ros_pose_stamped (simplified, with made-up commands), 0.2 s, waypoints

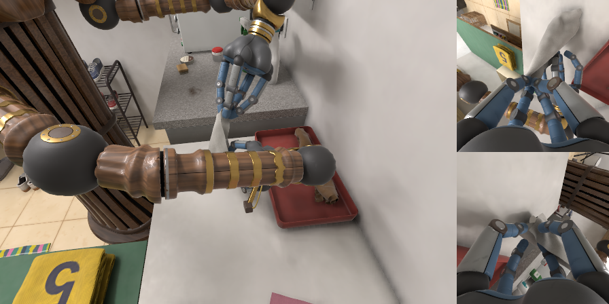R 684 -69 912, -72 29 -63, -41 55 72, 36, tips 0 -28 179, 28 0 179, 0 28 179, -28 0 179. L 667 -28 1093, -25 -60 -76, 5 77 -63, 0, tips 0 6 178, 11 -2 181, -4 -9 183, -13 1 181. Base. Camera 834 -444 1419, -26 62 -74, 94 33 -5
right_pose: {position: {x: 0.6839, y: -0.0688, z: 0.9123}, orientation: {x: 0.361, y: -0.828, z: -0.306, w: 0.301}}
right_gripper: {position: 0.0361}
right_thumb: {thumb_x: 0.0000, thumb_y: -0.0277, thumb_z: 0.1792}
right_index: {index_x: 0.0282, index_y: 0.0001, index_z: 0.1792}
right_middle: {middle_x: -0.0001, middle_y: 0.0281, middle_z: 0.1788}
right_ring: {ring_x: -0.0281, ring_y: 0.0000, ring_z: 0.1789}
left_pose: {position: {x: 0.6669, y: -0.0279, z: 1.0925}, orientation: {x: -0.066, y: -0.935, z: 0.331, w: 0.112}}
left_gripper: {position: 0.0000}
left_thumb: {thumb_x: 0.0000, thumb_y: 0.0059, thumb_z: 0.1775}
left_index: {index_x: 0.0105, index_y: -0.0019, index_z: 0.1812}
left_middle: {middle_x: -0.0042, middle_y: -0.0088, middle_z: 0.1831}
left_ring: {ring_x: -0.0131, ring_y: 0.0014, ring_z: 0.1807}
base: {forward: 0.0000, left: 0.0000, turn_left: 0.000}

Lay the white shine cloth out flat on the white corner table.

right_pose: {position: {x: 0.6822, y: -0.0717, z: 0.9131}, orientation: {x: 0.361, y: -0.828, z: -0.306, w: 0.301}}
right_thumb: {thumb_x: 0.0000, thumb_y: -0.0281, thumb_z: 0.1787}
right_index: {index_x: 0.0286, index_y: 0.0001, index_z: 0.1792}
right_middle: {middle_x: -0.0001, middle_y: 0.0282, middle_z: 0.1788}
right_ring: {ring_x: -0.0286, ring_y: 0.0000, ring_z: 0.1789}
left_pose: {position: {x: 0.6668, y: -0.0278, z: 1.0926}, orientation: {x: -0.065, y: -0.935, z: 0.331, w: 0.112}}
left_thumb: {thumb_x: 0.0000, thumb_y: -0.0129, thumb_z: 0.1647}
left_index: {index_x: -0.0244, index_y: -0.0002, index_z: 0.1554}
left_middle: {middle_x: -0.0003, middle_y: 0.0289, middle_z: 0.1580}
left_ring: {ring_x: 0.0207, ring_y: -0.0003, ring_z: 0.1569}
base: {forward: 0.0002, left: 0.0000, turn_left: -0.001}
